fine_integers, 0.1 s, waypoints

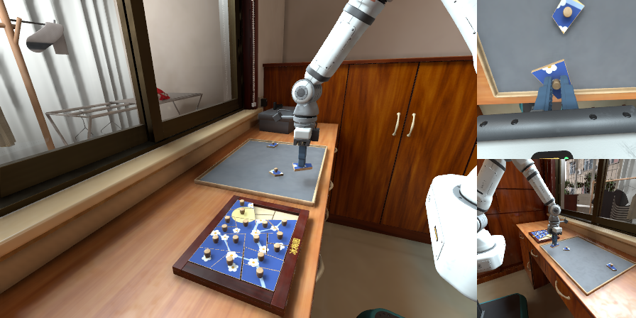R 506 -53 76, -1 0 -100, 21 -98 0, 11. Camera 289 633 369, 53 -77 -37, -83 -56 -3
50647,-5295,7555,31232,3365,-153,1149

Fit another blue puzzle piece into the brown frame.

48712,7203,7501,31377,2129,-133,33
